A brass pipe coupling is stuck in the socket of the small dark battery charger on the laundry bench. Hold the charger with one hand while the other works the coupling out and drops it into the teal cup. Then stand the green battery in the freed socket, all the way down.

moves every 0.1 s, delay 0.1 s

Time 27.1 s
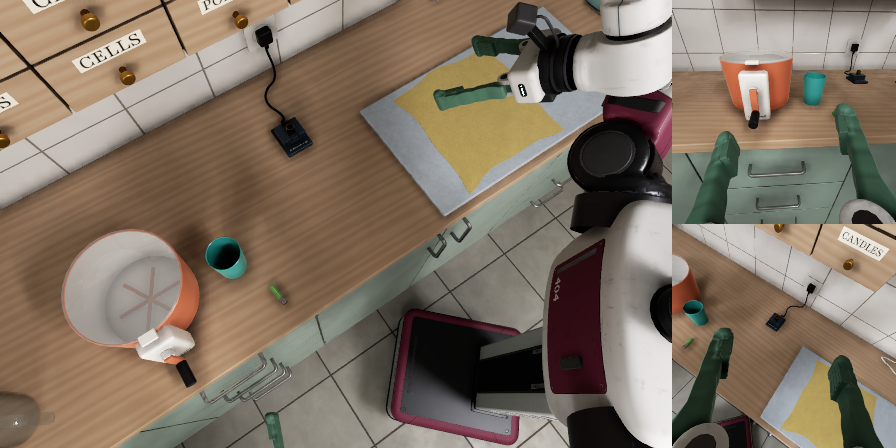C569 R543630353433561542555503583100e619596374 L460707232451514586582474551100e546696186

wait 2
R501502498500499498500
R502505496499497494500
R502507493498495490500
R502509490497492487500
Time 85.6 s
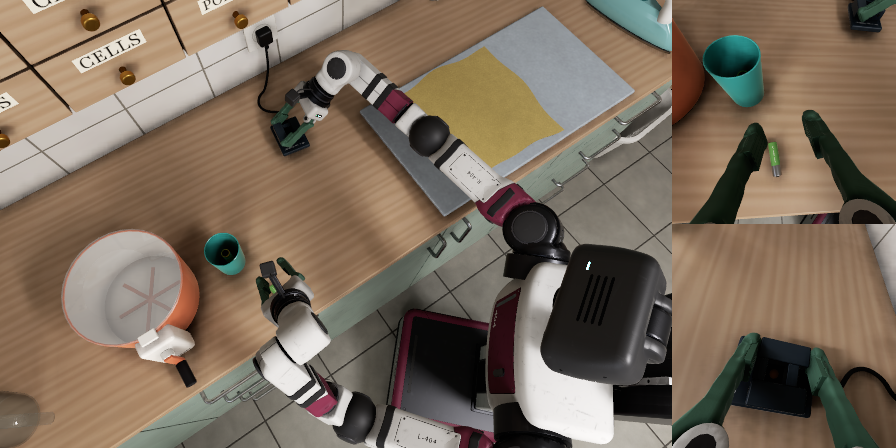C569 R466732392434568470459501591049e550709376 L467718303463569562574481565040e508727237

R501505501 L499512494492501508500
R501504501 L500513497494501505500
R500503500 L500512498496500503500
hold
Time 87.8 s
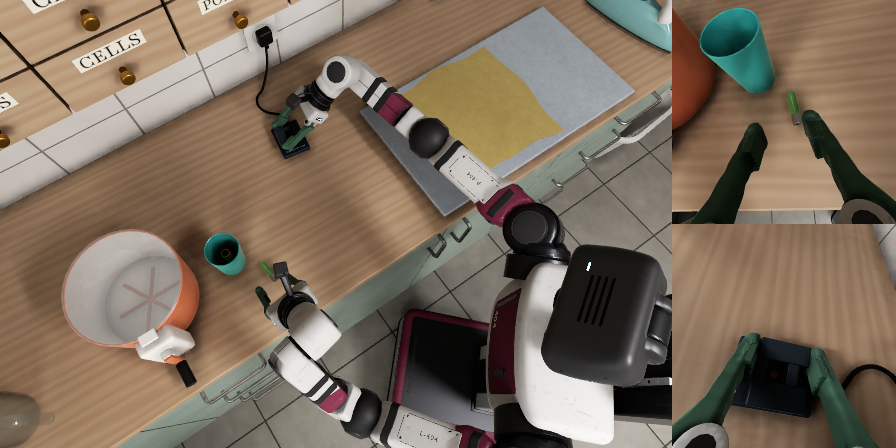C569 R466735393434568469458500591049e550710376 L466726300455572553576500565040e511733239

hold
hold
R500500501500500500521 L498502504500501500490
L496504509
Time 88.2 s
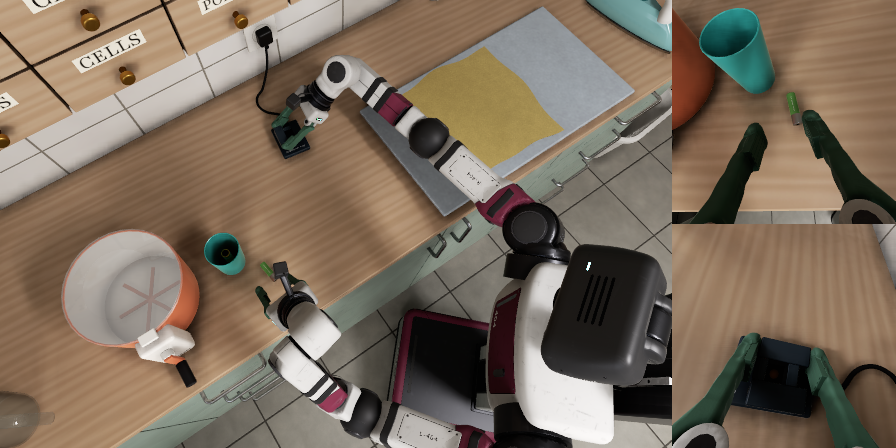C569 R466735393434568469458500591049e550710376 L466726300455572553576500565040e511733239

L494505513501501501500
L493506515501502501500
L493507516501503501500
L492508516502502501500
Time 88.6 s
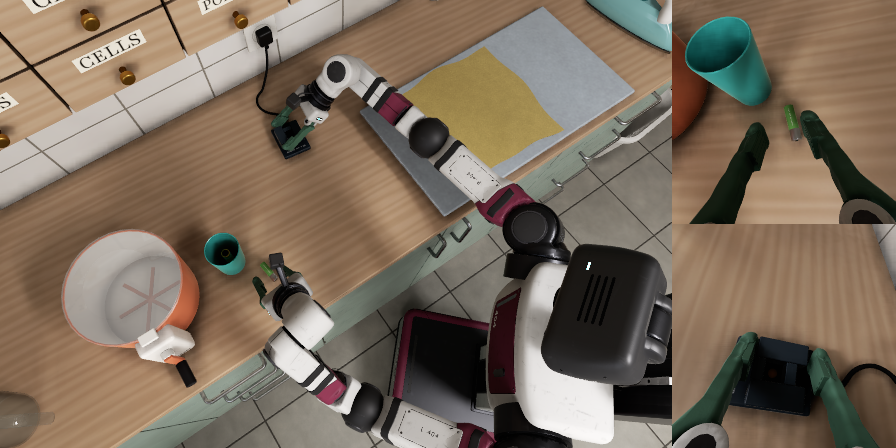C569 R466735393434568469458500591063e550710376 L463729307456571555578500562029e512732242

L493509514502502501500
R500499499 L494509512
R500492499 L496510508
R500484500 L497511505
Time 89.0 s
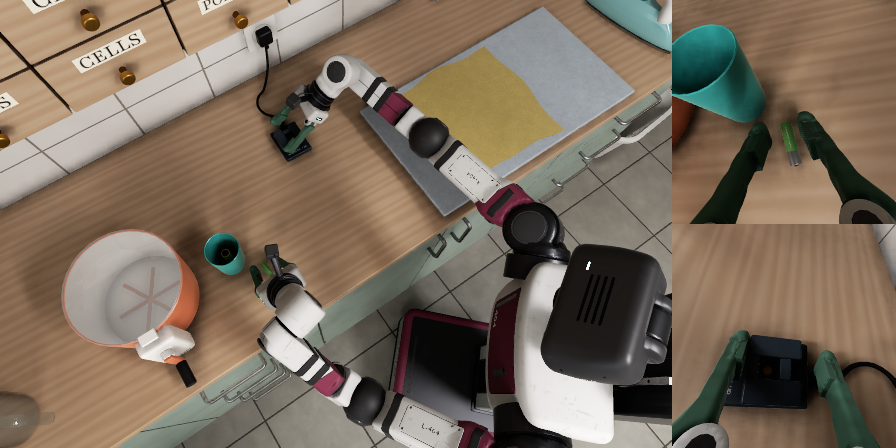C569 R466734393434568469458500591070e550710376 L460732312457570557580500561030e513732244

R502477501 L498511503
R504474502 L499509501
R505476502500500499500 L500507501
R504481501 L500505501
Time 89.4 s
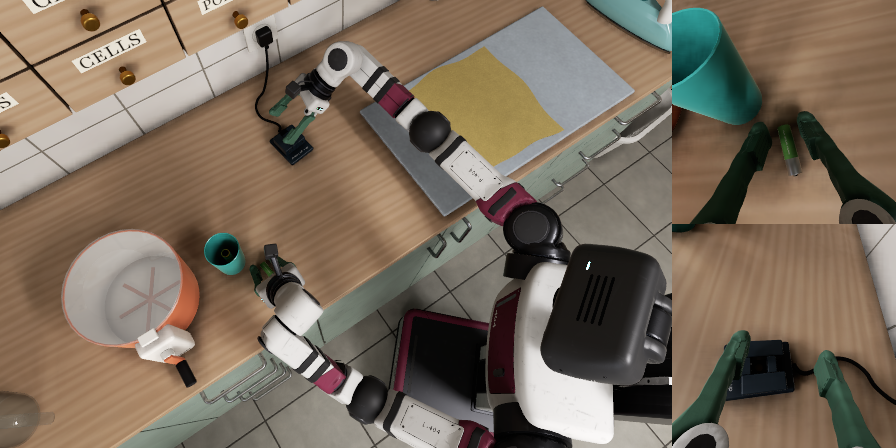C569 R467724394434568469458500591070e549705376 L459737313457570557579500561030e514734244

R502490500
hold
R500500500
hold
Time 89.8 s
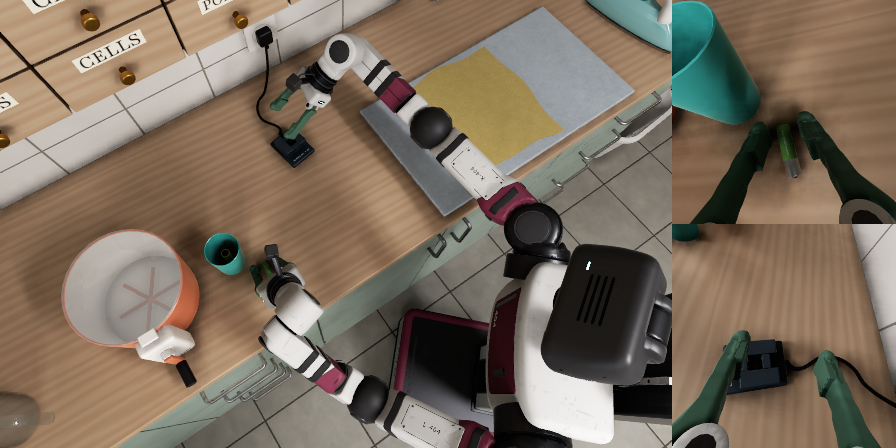C569 R468721394434569469459501591070e549701376 L459738314457570557579500561030e515735245

hold
hold
L499501500500500500492
L499501500500500500477
hold
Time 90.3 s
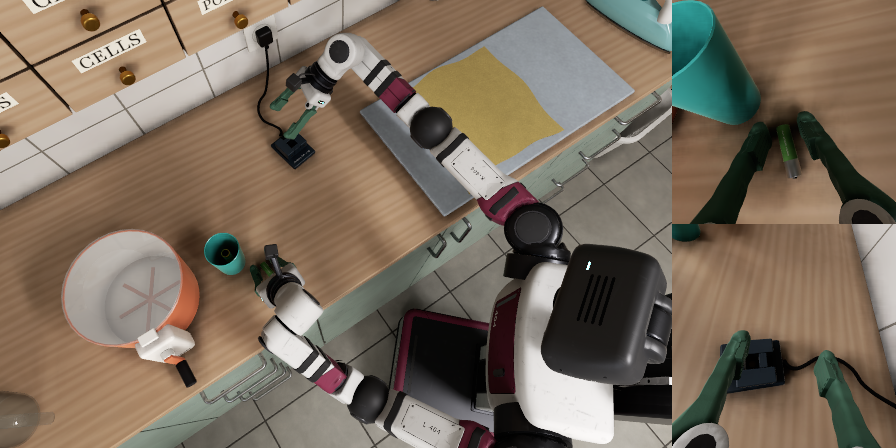C569 R468721394434569469459501591070e549701376 L459738314457570557579500561029e515735245

hold
hold
hold
hold
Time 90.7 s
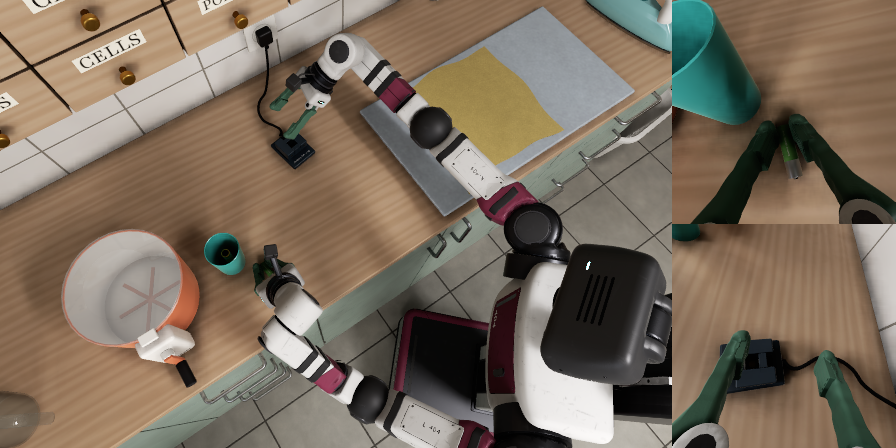C569 R468721394434569469459501591070e549701376 L459738314457570557579500561013e515735244

hold
hold
hold
hold
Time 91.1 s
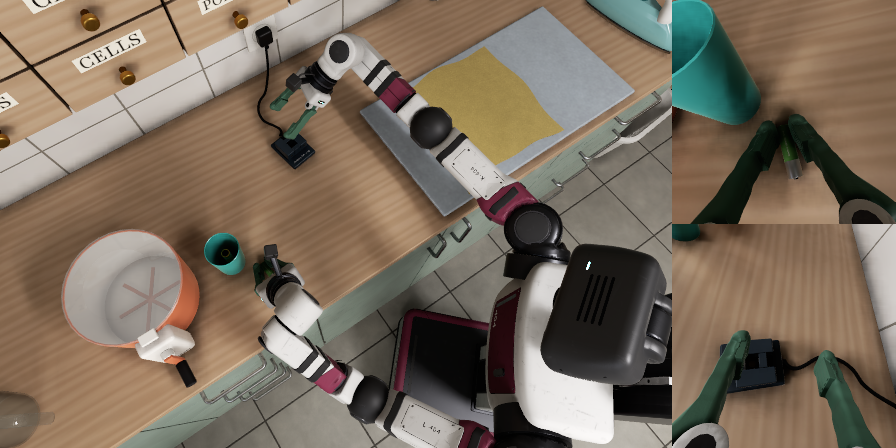C569 R468721394434569469459501591070e549701376 L459738314457570557579500561012e515735245

R501498498500499501466 L500489500
R501497496501498501500 L501479500
R502496495502498501500 L504480499502497496500
R502496494502497501500 L507486500504494491500
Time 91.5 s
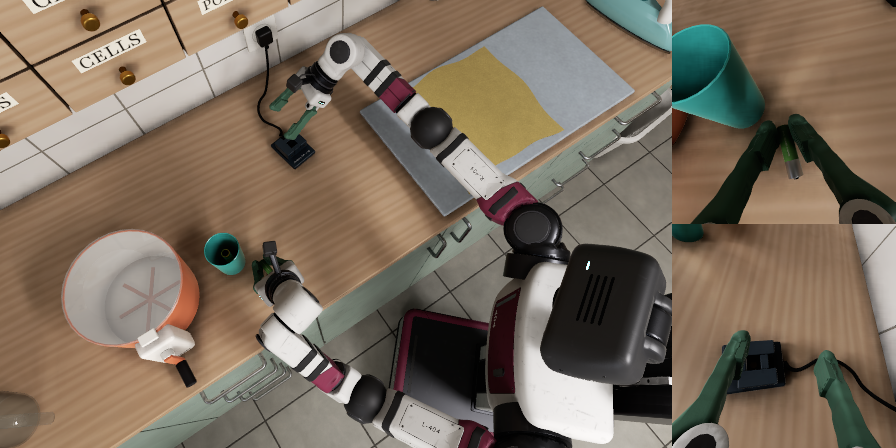C569 R468720392434569469457499590070e550702377 L460732314457570557578497562012e513731245

R502495493502496501500 L509489502506493487500
R502494491502495501500 L511490504506492486500
R503494489503494501500 L512492506506491485500
R504493488503494502500 L512492508507491485500
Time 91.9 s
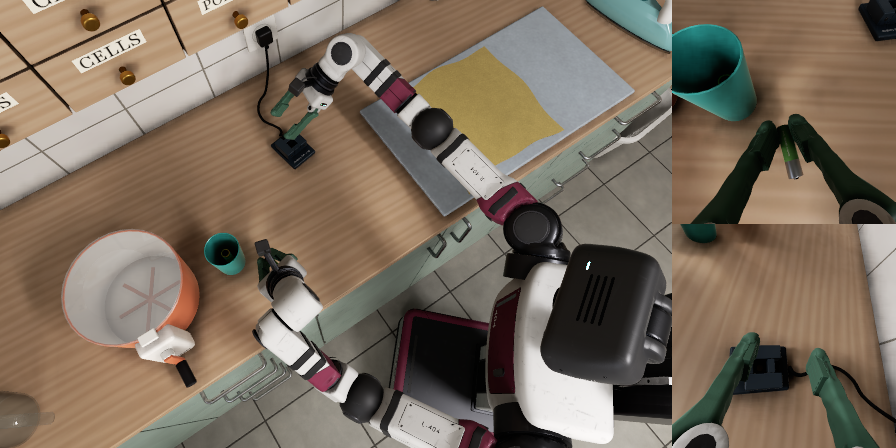C569 R469717389435569467450495586043e551704377 L464728315465573559567476570012e511726246

R504492487503493502500 L510493508507491485500
R505491486504493502500 L508494509506491486500
R505490485504493503500 L507495510506491486500
R505491485504492503500 L507494510507491486500
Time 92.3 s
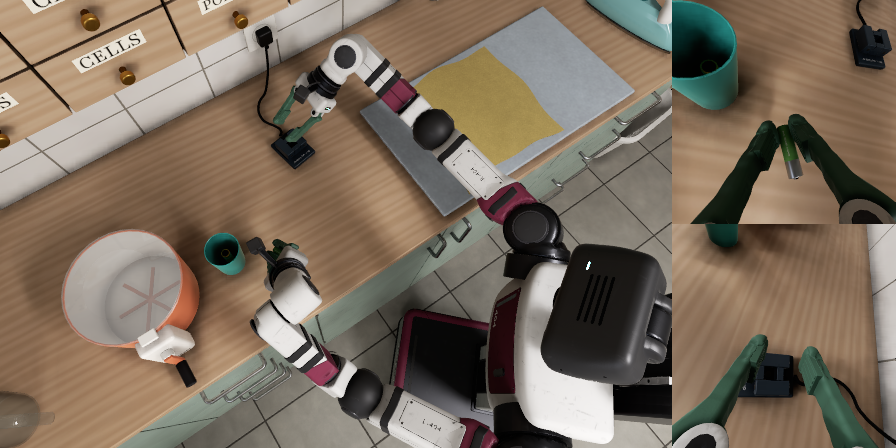C569 R471714383436569465443488581036e551705378 L468725319472574561551458575012e511723247

R506491484504492502500 L506494511507491485500
R506491483505492502500 L505494511507491485500
R506491483505492503500 L505495511506491486500
R506491483504492503500 L505495511506491486500
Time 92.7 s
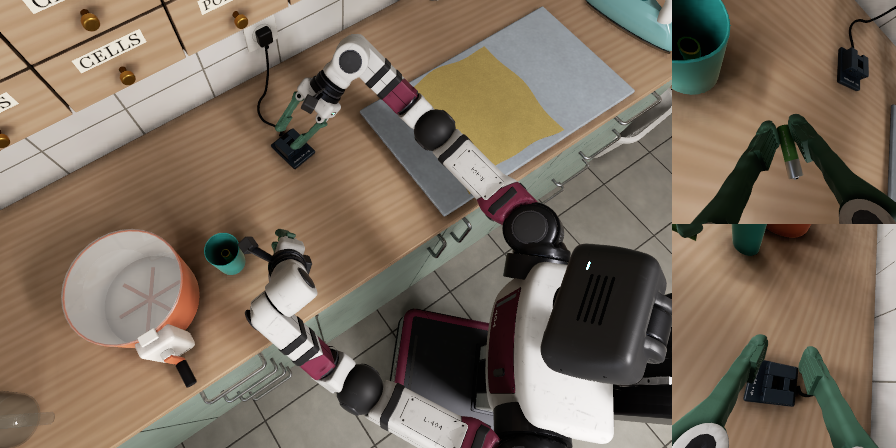C569 R474710375438569462433479572036e553707378 L471723324481573566526439575012e510718250

R507491484504493503500 L504495511507490486500
R507491484504493503500 L504494512507490486500
R507491483504492503500 L504494512506491486500
R507491482505492503500 L504495512506491486500
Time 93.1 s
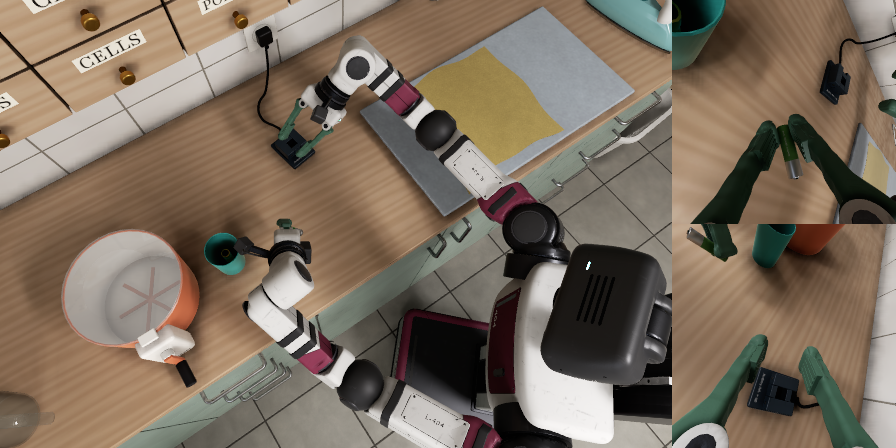C569 R477706368439568460427471562036e553707379 L472720330487570570500429571012e510714251

R507492483505493503500 L503495512506490486500
R507492483504493502500 L503494512506490485500
R507492484504493502500 L504494512506491486500
R507492485504493503500 L503495512506491486500
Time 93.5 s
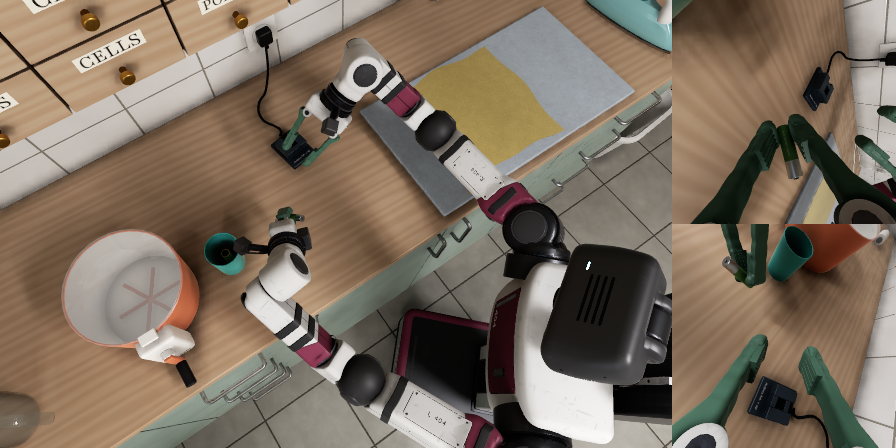C569 R479703361440569459423465553036e553707379 L474718335491567574477426564012e510712253

R507493486503494503500 L503494512506491486500
R506494487503494502500 L503493512506490485500
R506495488503495502500 L503494512506490485500
R505495489503495502500 L503494512506491486500
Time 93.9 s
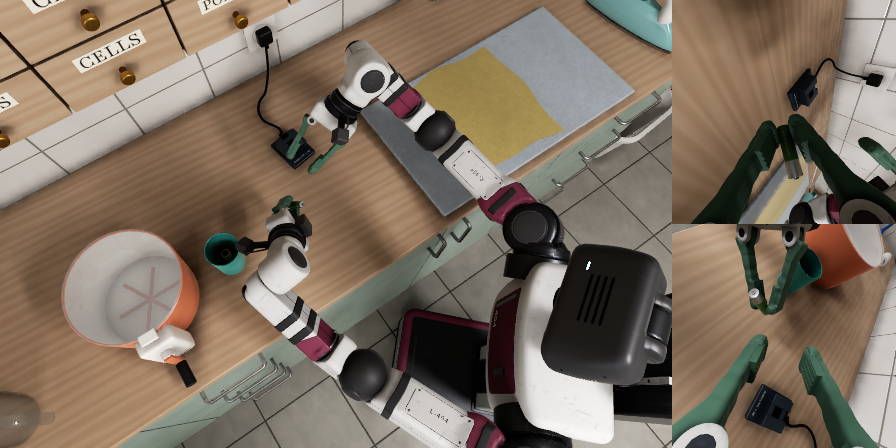C569 R482700355442569458420459544036e553707378 L475716340494562579451429552012e511709255

R505495490502496502500 L502494512506491486500
R505495491502496502500 L502495512506491486500
R504497492502497501500 L502495510505492488500
R503497493502497501500 L502495509504493490500
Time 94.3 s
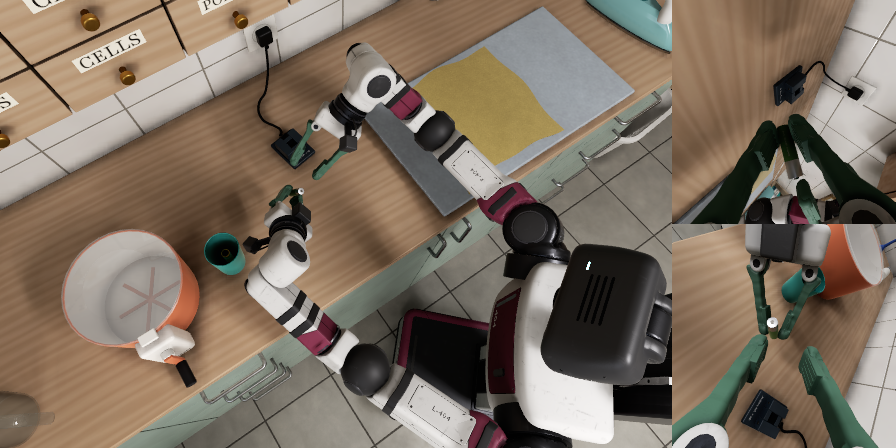C569 R484698351442569457419455537036e552707378 L476713346496555583429440536012e512707258

R503497494501498501500 L501496507503495491500
R502498495501498501500 L501497506503496493500
R501499498 L501498503502497496500
R501499499
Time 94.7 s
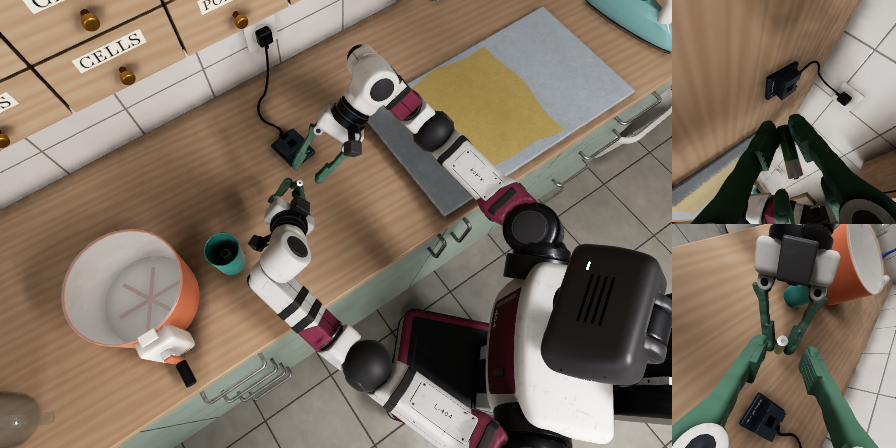C569 R485697349442569456418453533036e552707378 L477712349496552585421446529012e513706259

hold
hold
R496506498500500501494
R492512496
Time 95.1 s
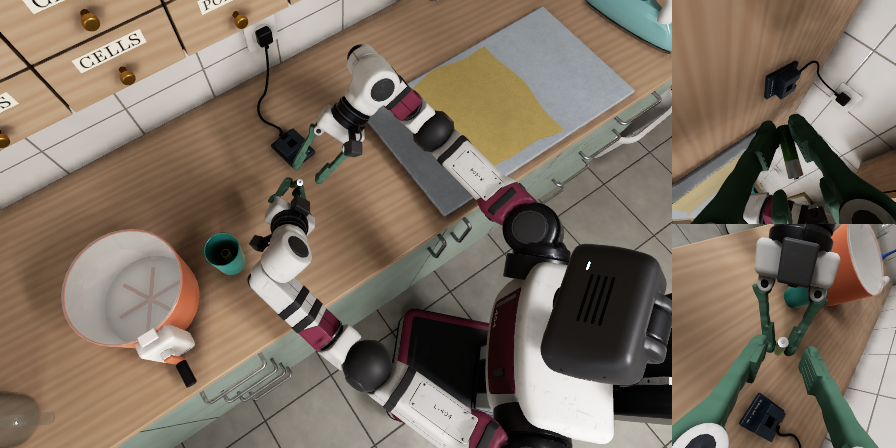C569 R485698348442569456419453534036e552707378 L477712349496552585421446529012e513706259

R490514495
R491512495
R493509495
R495506495 L500500500
